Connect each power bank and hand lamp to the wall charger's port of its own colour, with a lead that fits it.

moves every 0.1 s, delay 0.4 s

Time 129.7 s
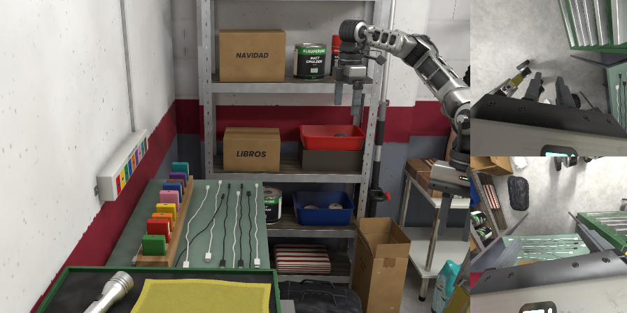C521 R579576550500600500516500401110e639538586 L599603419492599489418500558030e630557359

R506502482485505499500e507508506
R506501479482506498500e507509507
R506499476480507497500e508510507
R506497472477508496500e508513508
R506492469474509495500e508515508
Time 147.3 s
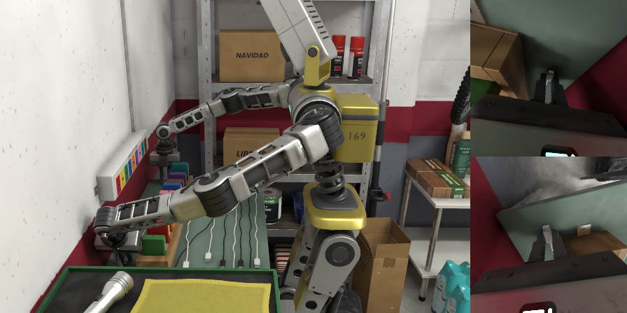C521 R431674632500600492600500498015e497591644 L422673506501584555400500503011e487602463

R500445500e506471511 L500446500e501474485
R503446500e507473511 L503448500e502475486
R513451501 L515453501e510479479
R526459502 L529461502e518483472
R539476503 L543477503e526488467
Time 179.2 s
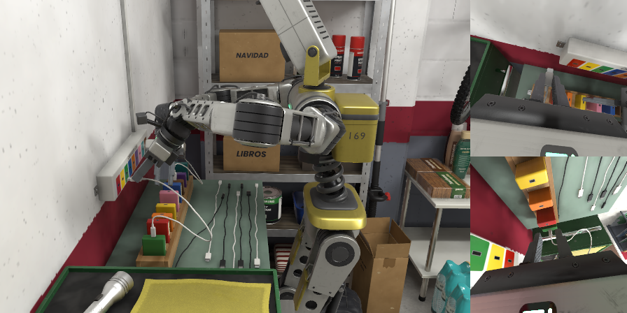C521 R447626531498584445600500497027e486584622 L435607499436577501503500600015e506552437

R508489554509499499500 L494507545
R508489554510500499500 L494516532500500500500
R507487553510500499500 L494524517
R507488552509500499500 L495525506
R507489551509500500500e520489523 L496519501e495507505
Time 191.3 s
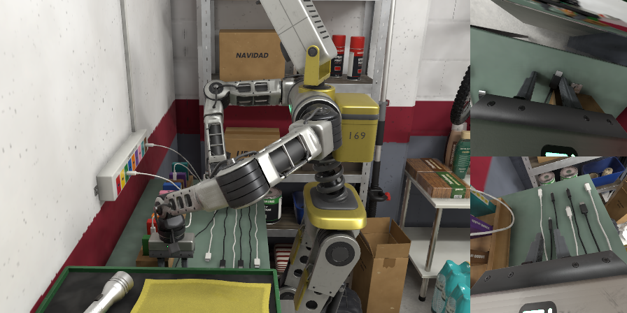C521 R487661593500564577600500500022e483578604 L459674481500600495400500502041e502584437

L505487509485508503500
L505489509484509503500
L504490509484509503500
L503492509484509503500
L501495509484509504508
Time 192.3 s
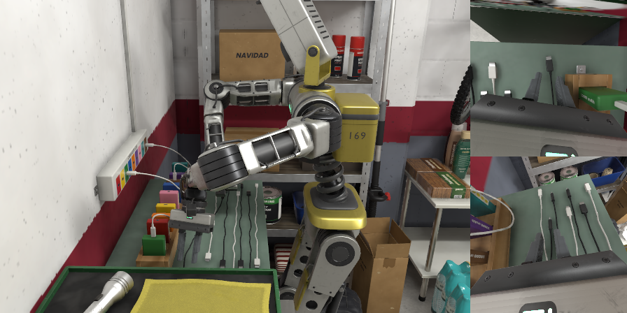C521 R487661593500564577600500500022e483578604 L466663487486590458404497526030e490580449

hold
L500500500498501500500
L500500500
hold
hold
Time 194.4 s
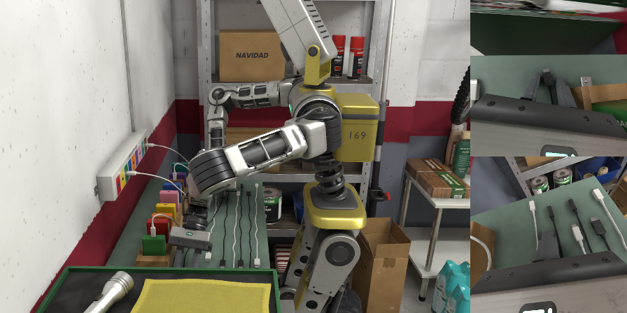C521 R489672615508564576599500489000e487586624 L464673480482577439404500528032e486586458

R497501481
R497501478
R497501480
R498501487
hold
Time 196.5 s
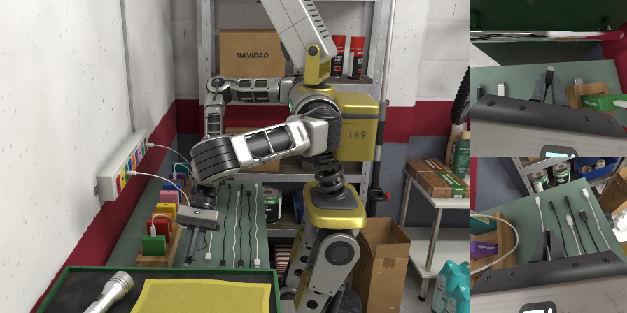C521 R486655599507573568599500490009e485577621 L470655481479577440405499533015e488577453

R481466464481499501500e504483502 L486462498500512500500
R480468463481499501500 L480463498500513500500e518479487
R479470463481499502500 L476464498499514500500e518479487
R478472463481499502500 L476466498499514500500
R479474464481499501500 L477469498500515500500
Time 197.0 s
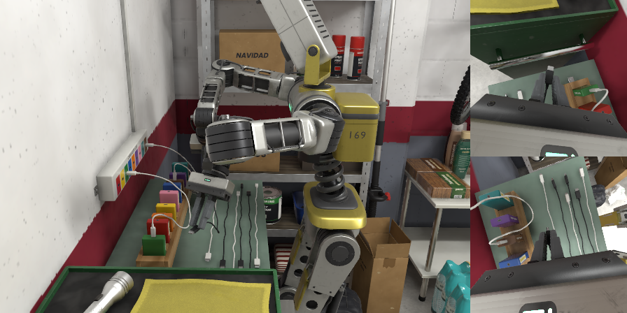C521 R478634584505590544600499491009e488563628 L474633480470577444412500548015e495565444

R480478465481499501500 L478473498500516501500
R480483467481499501500 L480477498500517501500
R480487469481499501500 L483482499500518500500
R481491471481500502500 L484487499500518500500
R483495473481500502500e499512503 L486492499500519500500
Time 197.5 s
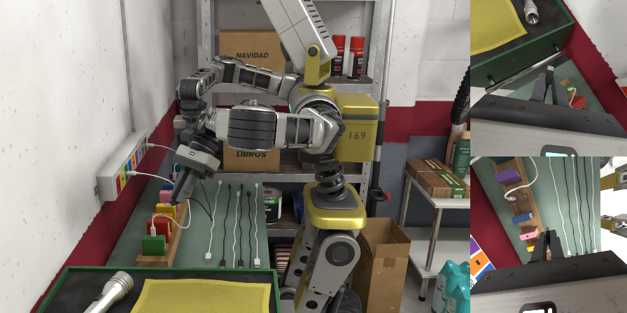C521 R466617562502600506600498494009e489559627 L461613479455577455430500571015e505556437

R483498475482499501500e499513502 L488494499500519500500
R483500476483499501500 L489497500500519500500
R484502477483499501500 L490500500499519500500
R485505476483500502500 L490500499499519501500
R485508474483500502500 L490500499500519501500
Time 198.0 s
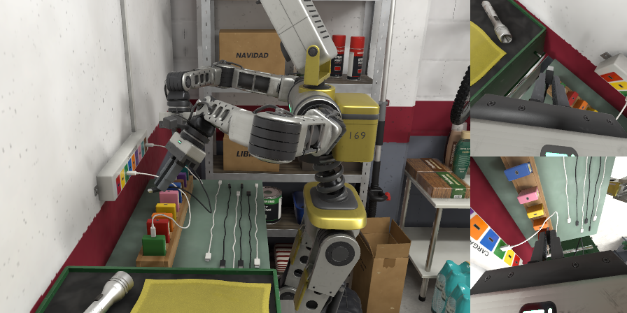C521 R456611546500596471600499496009e488564627 L452605478442577473458500591015e516558429

R486515470485499501500 L489501499500517500500
R488522468488499500500 L488501500500514500500
R493528468493500501500 L489501500500509500500
R497531470497500501500e498516477 L491501500
R499533472e498514474 L493501500
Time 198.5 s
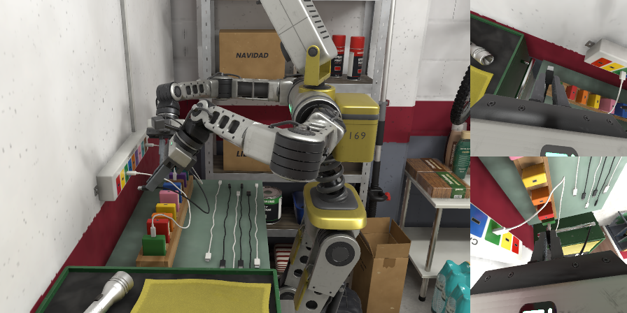C521 R447614533498582443600500497009e486575625 L447605478436576494492500600015e525564424

R499531474e500514475 L493502500500500500500
R500524480500501500500e500511480 L494502500
R500515487 L496501501
R500507494 L499500501
hold
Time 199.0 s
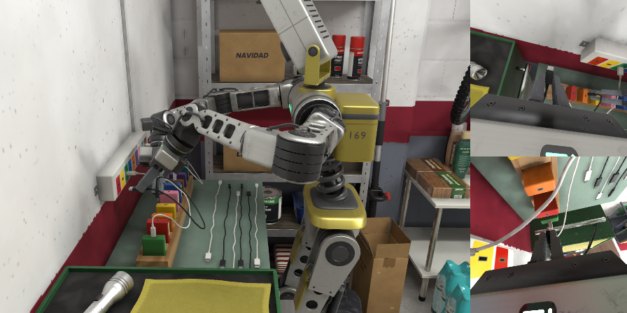C521 R444630516499577436600500498009e485587613 L442605478436577501502501600015e525565424

hold
hold
hold
hold
R501508501
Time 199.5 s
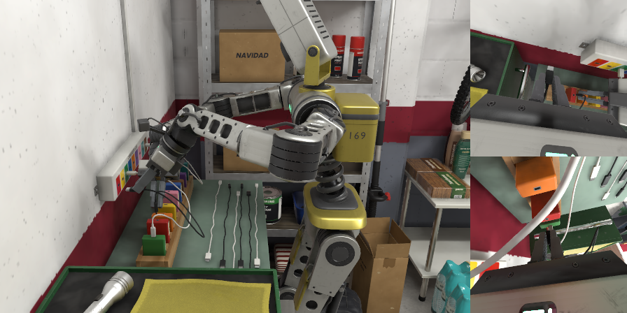C521 R444636511498576436600501497009e485590607 L440606478436577501503501600015e524564424

R501516501500500499500
R501518501
R500514500501500500500
R501509500
hold
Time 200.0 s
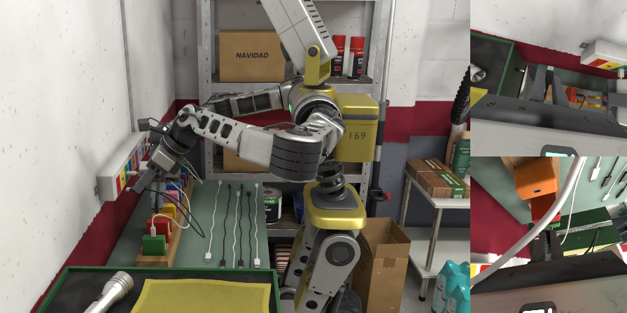C521 R444638511498577436600500498009e485591607 L440606478436576501502501600015e524564424

hold
hold
hold
hold
hold
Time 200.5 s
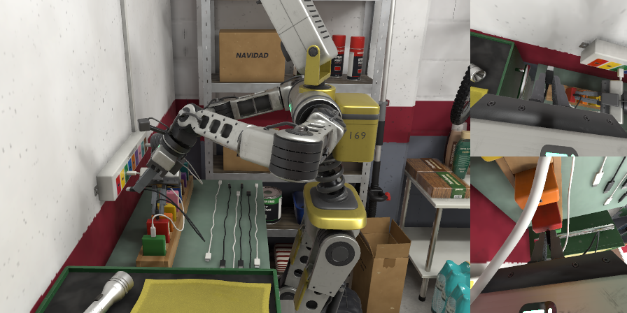C521 R444642511498576436600501497009e486594606 L440605478436576501502501600015e524564424

hold
hold
hold
R500511501
R500515501502500499500
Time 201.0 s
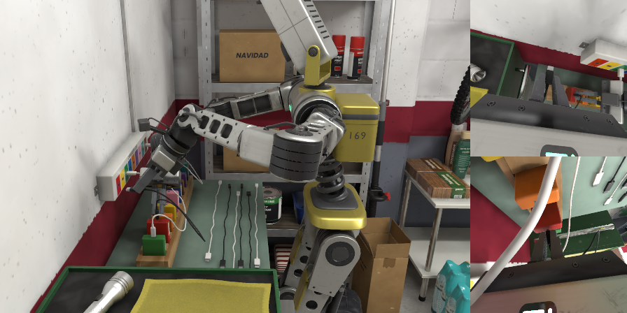C521 R444642511498576436600501497009e486594606 L440606478436576501502501600015e524564424

R500514501
hold
hold
hold
hold
hold
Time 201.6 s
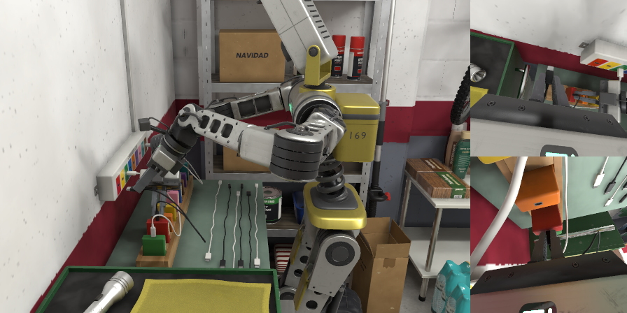C521 R444643511498577436600501497009e486594605 L441605478435576501502501600015e524564424

hold
R501513502503500499500
R500515502
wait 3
R501509501502500499500
R501504501501500499500
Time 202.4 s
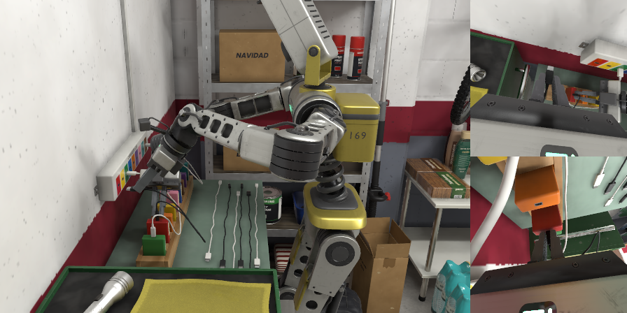C521 R444643511498576436600501497009e486595606 L441605478435576501502501600015e524564424

R501502501
R501501501500500499516
hold
R500501500
hold
R500498501 L499501502
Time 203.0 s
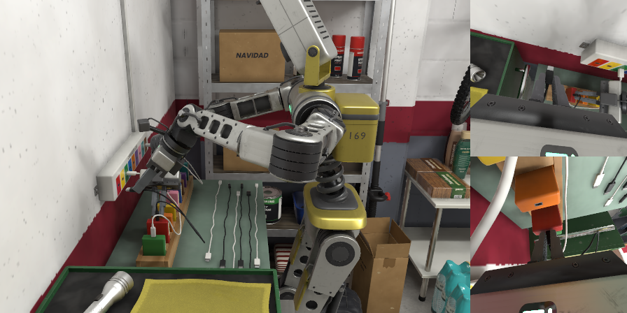C521 R444643511498577436600501497009e486595606 L440606478436577501502501600015e524564424

R500489510 L497502512e490491505
R500478519 L495502523
R499468528e498481529 L492502535
R500462533 L490504543
R501460537501500500500 L489504546
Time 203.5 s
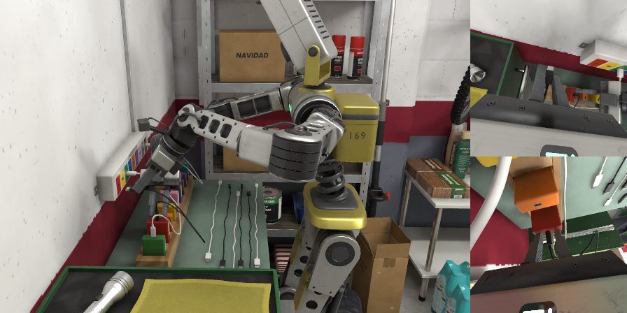C521 R445643512498577436600500497025e486595606 L440606479436577501502500600015e524564424

R503462539 L489504547e462484533
R504469543504499499500 L489506545e465488534
R506477547508499499500 L490511540e470494532
R508486550510500500500 L491519527
R510493552512500500500 L493525514
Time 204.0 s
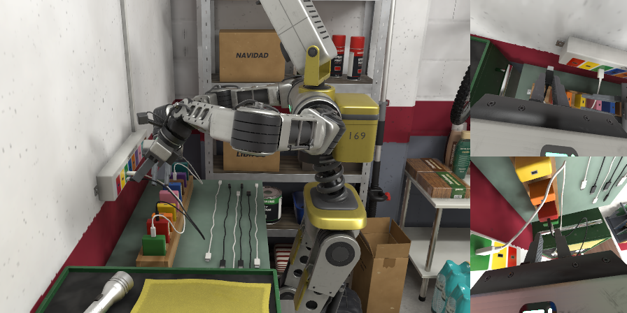C521 R445624529498577436600500497025e486586622 L435607500436577501502501600015e507556435

R510496553513500499500e515485528 L495523505
R510496553513500499500e516485527 L497517501
R510496554513499499500e517486525 L498509499
R510496554513499499500e518488524
R510496554512500500500e519490523 L500500500
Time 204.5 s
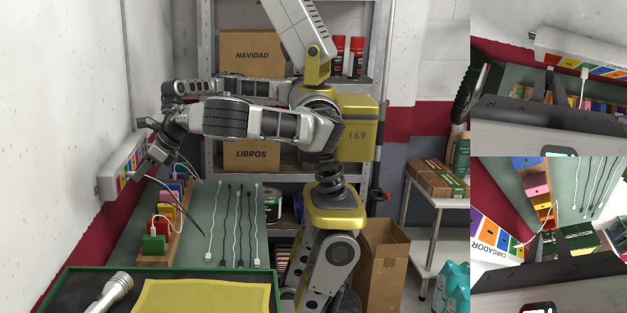C521 R449614555498586450600501497025e492576639 L430617515436577501502501600015e493555450

R510496552512500500500
R509497546511500499500
R506497536509500499500
R504498524506500500500
R502499514504500500500
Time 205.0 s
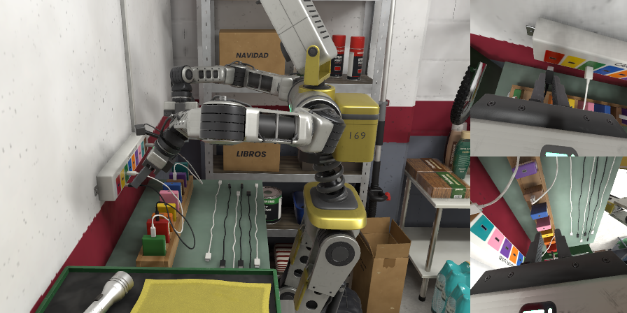C521 R455612585499596470600501497025e502569653 L430620515436576501502500600015e492557451

R501499506
R500500502
hold
hold
L492500500501500500500
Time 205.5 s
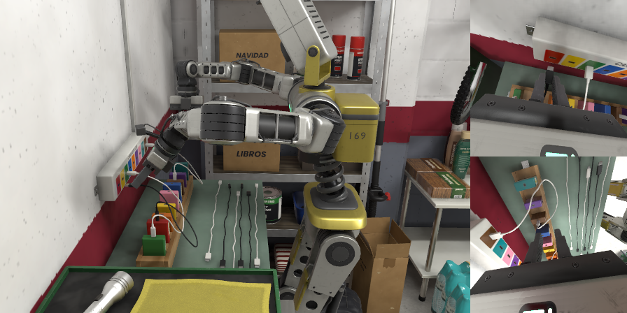C521 R458611599499598482600500498025e508568659 L430620515436576501502501600015e492557451

L484501501
L483501501
L486501501500500501500
hold
L496500499
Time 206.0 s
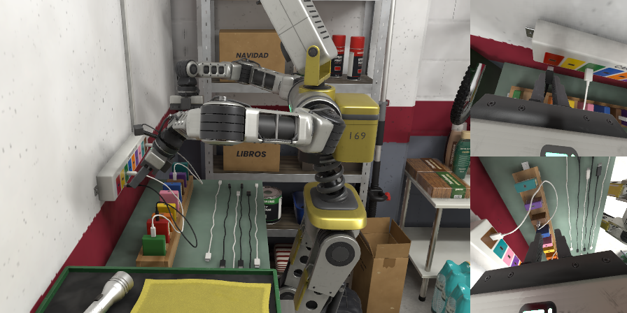C521 R458611600499598483600500497025e509567659 L427620515436577502502500600015e491558451

hold
hold
hold
hold
hold
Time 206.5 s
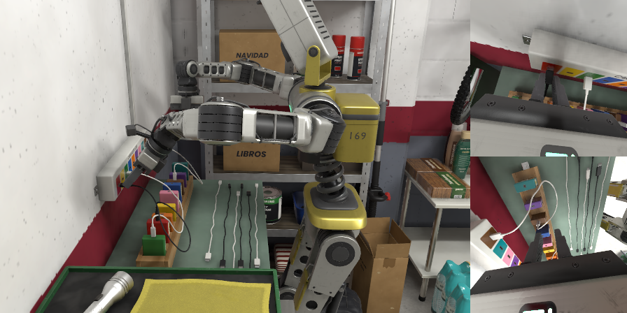C521 R458611599499598483600500497025e509567659 L424620516436577502503500600015e490558453

L490500500500500502500
L485501500
L487501500500500502500
L488500499
hold
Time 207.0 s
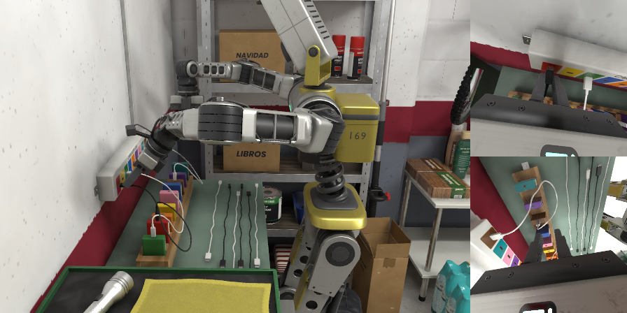C521 R458610599499598483600500497025e509567659 L423620516436577502503500600015e490558453

hold
L492500499500500502500
L496500499500500501500
L498500499
L499500499500500501511
hold
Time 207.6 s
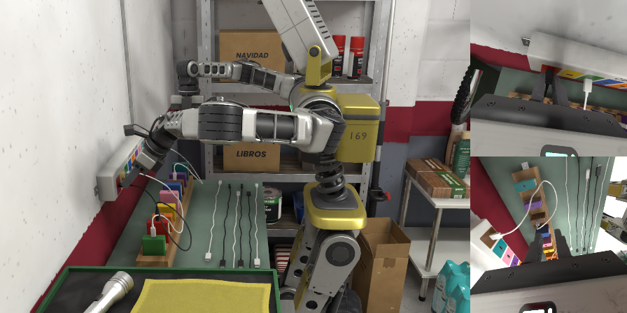C521 R458610599499598483600500498025e509567659 L423620516436577502503500600015e490558453

L500500500
hold
L502499500
L509490500
L518479499500499500500e509486493
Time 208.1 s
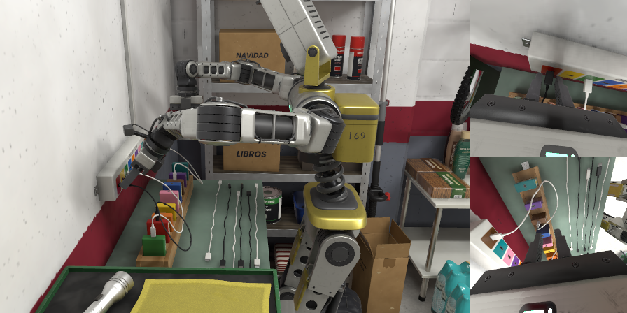C521 R458611599500598483600500497025e508567659 L422620515436577502503500600026e490558453

L526472496501494499500
L530472493502488498500
L528478491503485497500
R500500501501500500500 L524485491503483497500
R502500502504500500500 L521490493502482497500
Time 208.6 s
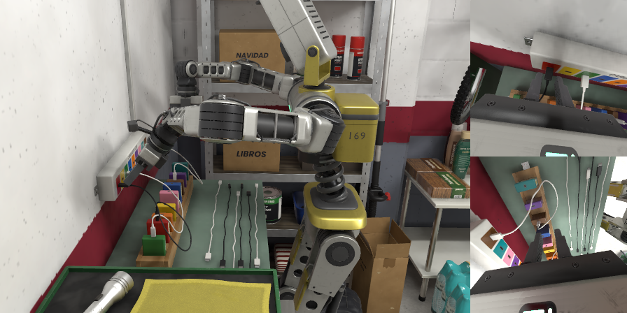C521 R458611599500598483600500497025e509567659 L426616515436576502502500600026e492556451

R505500504506500500500 L520495495501482497504
R507501507508500500500 L521498498501481498500
R508501509510500500500 L521500500500481499500e493490516
R509500510512500499500 L521503501499482499500e492490519
R511500511514501499500 L522505502499482499500
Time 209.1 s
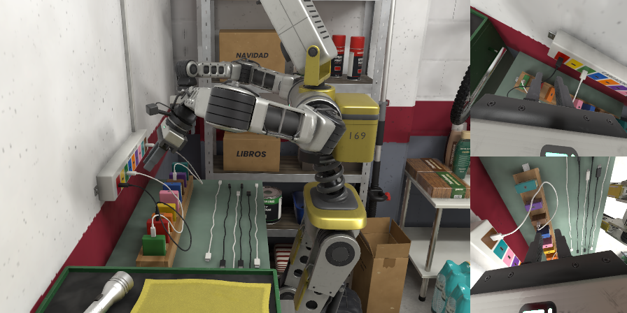C521 R458611600500599485600500498025e508567659 L440605511440579488475496597026e495549450

R512501512515501499500 L522506504499482500500
R512501512516500500500e497490495 L521506505499482500500
R512502513516500500500e497487494 L521508505499482500500
R512503513516500499500e497483493 L521510505499481500500e491495526
R513506513516501499500e497483492 L521512506498481499500e493492529
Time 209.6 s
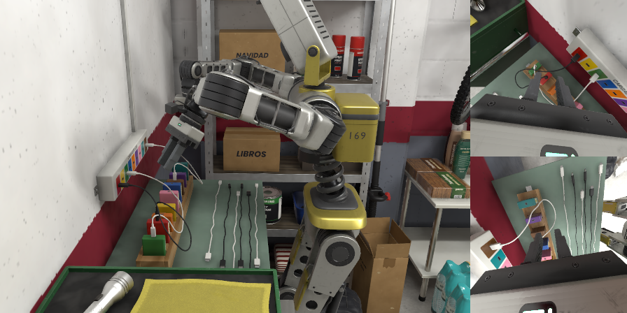C521 R463611605500600505600500497025e507564658 L452605511450581469444496582030e491545459

R514509514517501499500e496485491 L521515506498482499500e495490530
R514514514517500499500e495488489 L521519506499482500500e495494529
R514519514516500499500e493489487 L520524506499482500500e492504527
R514528514516501499500e490491484 L519532506499482500500
R514535515516501500500e486501483 L517538506499482500500
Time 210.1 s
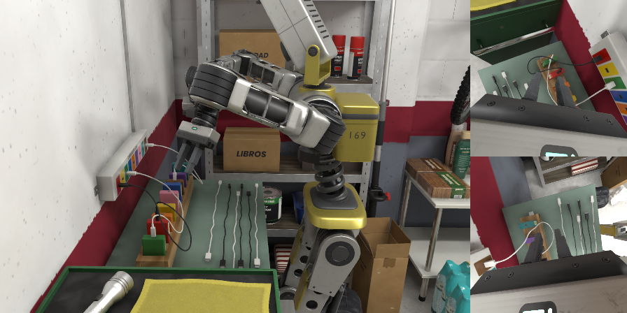C521 R470613612502594534600500496025e506557654 L464610514464579451419498558030e486543472

R514541514515500500500e483515484 L514544506499484500500
R513546513513500499500e481525484 L513547506499486500500
R511549511511501499500e482531484 L511549505499487500500e489539517
R510549509509501500500e485537486 L509549504499489500500e491543511
R507547506506500500500e488538488 L506547503500493499500e495538511
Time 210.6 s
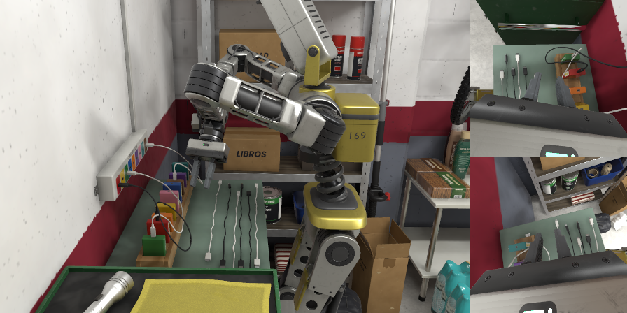C521 R477625620503579562600500495025e501553647 L474625517482578440404499528030e481547487

R504542504503500500500 L503543502500496500500
R502533502501500500500 L501533501
R500522500 L500522500501500500500
R500510499 L500510500
R500503500 L500503500
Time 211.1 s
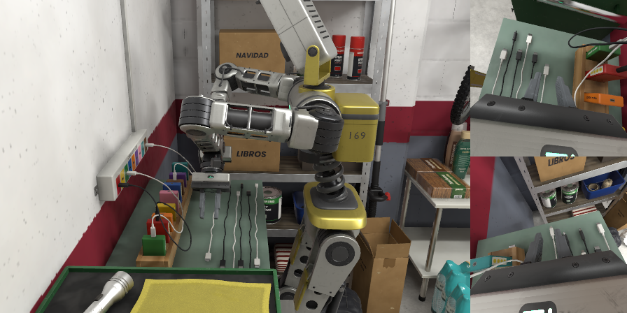C521 R483651625505565576600500494025e492570639 L480651519496576436400500506030e476567496

hold
R500500500
hold
hold
hold
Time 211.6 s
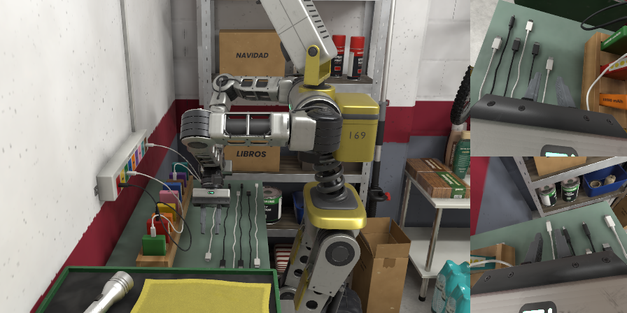C521 R484662626505564577600500494025e491578636 L480662519497577436400500505030e476575498

R500508511500500500495 L499508488500500500494
R500516522 L499516477
R501519524e509511515 L499519474e500515479
R501517521500499500500e511514517 L499517477499500500500e501517478
R501516515e511518514 L499516484e502519483
R500514508e508517509 L499514492e503518488
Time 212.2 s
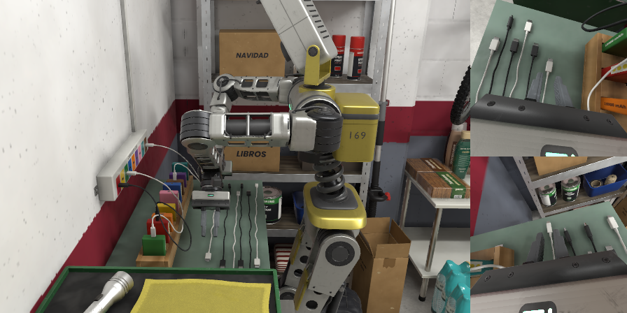C521 R484664629505564577600500494020e491578637 L480664516497577436400500505024e476575497

R500508503e504511504 L500508497e503513493
Le501505496
hold
hold
R500501500500500500480 L500501500500500500476
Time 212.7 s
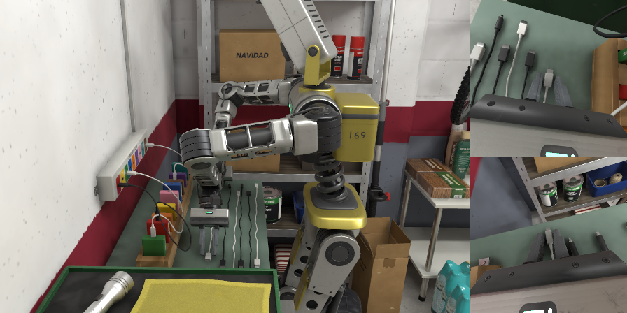C521 R484672637504564577600500495020e496586644 L479673507497576435400500505024e477584487

hold
hold
hold
hold
hold
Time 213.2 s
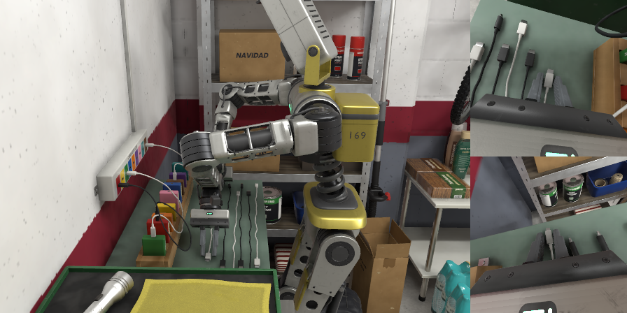C521 R484672637504564577600500495020e497587645 L479673507497576435400500505015e477586487

hold
hold
R500486498 L499486502
R501471494498500500500 L500471503501501500500
R503461486492500501500 L504461501500503500500e498470494
R506458479487500501500 L508458498500506500500e499469492
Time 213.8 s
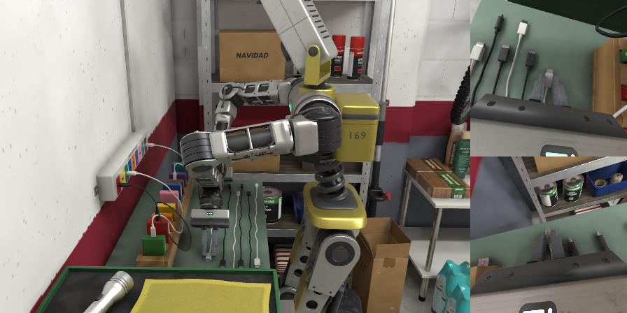C521 R484672637504564577600500495011e497587644 L480673507497576435400500505015e477586487

R506457475484500500500e507483510 L509456496500508500500e502470490
R504458472483500500500e515475516 L507457495499509500500
R500462470481500500500e513476512 L502459495499510500500
R496465467481500500500e510479508 L496461494500512500500
R491469464481500500500 L490465493500514499500
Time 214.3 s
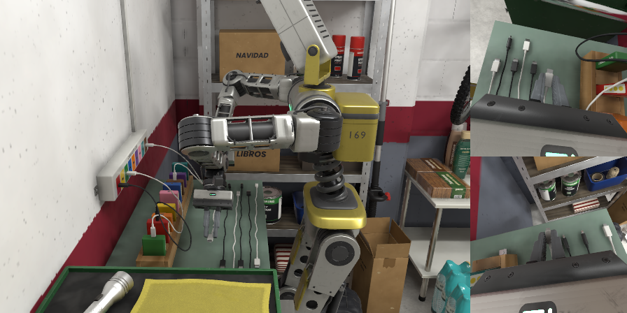C521 R486655630503574567600501495011e500577651 L482655507492577437401500511015e476575483

R487471463481500501500 L485466493499515500500
R484474462481500501500 L482468493499516500500
R482475461481500501500 L480469493500517500500
R481475460481499500500 L478469493500517500500
R480476460481499500500e495495494 L478469493500517500500
